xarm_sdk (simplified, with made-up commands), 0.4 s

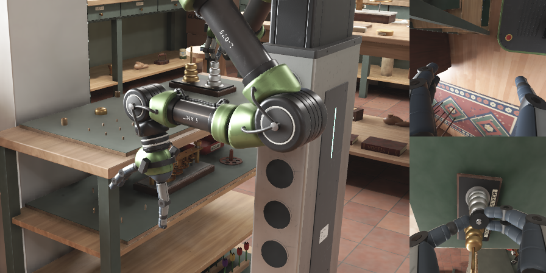R 551 -676 128, 0 2 -100, -14 99 2, 20, tips 0 -19 128, 12 18 130, -12 19 130. L 175 215 -8, 39 -2 -92, -92 5 -39, 126, tips 0 75 145, 12 -74 147, -12 -74 147. Base. Camera -634 1198 565, 52 -80 -31, -83 -55 3
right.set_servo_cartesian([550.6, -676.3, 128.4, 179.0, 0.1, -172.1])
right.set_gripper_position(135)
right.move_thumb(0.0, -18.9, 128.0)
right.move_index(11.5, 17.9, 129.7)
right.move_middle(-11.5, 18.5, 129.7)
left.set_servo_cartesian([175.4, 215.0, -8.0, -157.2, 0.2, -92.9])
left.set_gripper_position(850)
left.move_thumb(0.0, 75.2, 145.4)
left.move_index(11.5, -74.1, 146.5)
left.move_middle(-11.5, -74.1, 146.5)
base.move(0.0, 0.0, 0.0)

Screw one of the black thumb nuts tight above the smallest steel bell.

right.set_servo_cartesian([550.0, -676.9, 129.7, 179.9, 0.0, -236.3])
right.set_gripper_position(30)
right.move_thumb(0.0, -13.2, 125.0)
right.move_index(11.5, 14.6, 128.0)
right.move_middle(-11.5, 13.7, 128.1)
left.set_servo_cartesian([175.8, 215.3, -8.1, -157.3, 0.1, -92.9])
